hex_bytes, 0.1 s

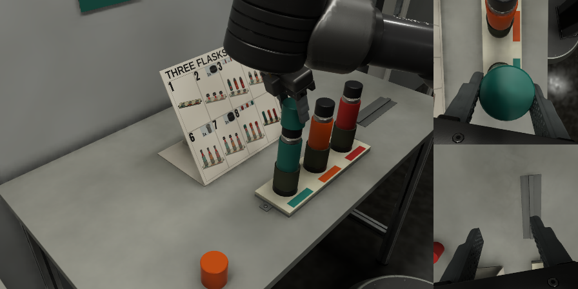R 511 416 1252, 0 100 0, 79 0 -61, 56. L 165 451 755, 29 94 18, 52 0 -85, 52. Base. Camera 687, 0 58 81, 100 0 0

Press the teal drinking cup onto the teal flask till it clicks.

8008008008008008007D8800800800800800800A1B800800800
